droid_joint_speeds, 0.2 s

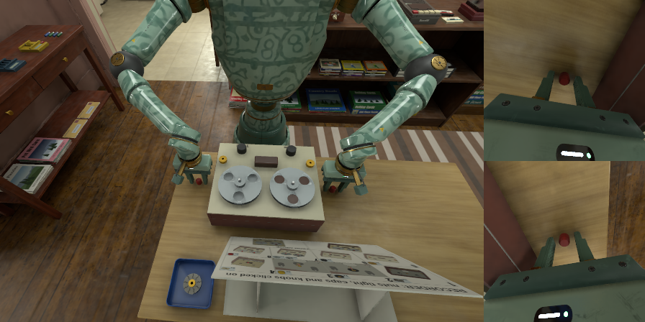R joints 67 38 -87 87 92 -87 77, 484 -213 16, 0 0 -100, 1 -100 0, 38. L joints 65 42 -84 88 91 -87 74, 482 242 16, 1 -1 -100, 1 -100 1, 38. Torso joints 330. Base. Camera 877 -10 671, -59 -7 -80, -9 100 -3

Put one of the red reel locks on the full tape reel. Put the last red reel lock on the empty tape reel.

[0.00, -0.01, 0.00, -0.01, 0.01, -0.01, -0.01, 0.93, 0.00, 0.00, 0.00, 0.00, 0.01, -0.01, 0.00, 0.93, 0.000, 0.000, 0.000, 0.00]
